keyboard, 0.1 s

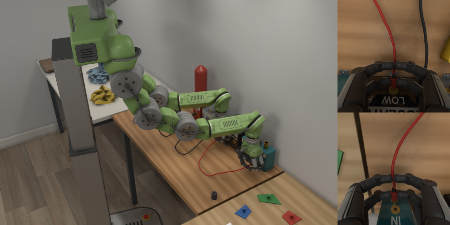R 329 1023 1209, 0 100 0, -51 0 86, 0, tips 19 -7 128, 18 7 129, -18 12 128, -18 -11 127. L 222 1021 1432, 1 100 0, -51 0 86, 0, tips 19 8 130, 18 -6 130, -18 -10 130, -18 12 130. Base. Camera 1061, -2 51 86, 100 5 0

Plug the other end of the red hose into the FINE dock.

L> d3 w2
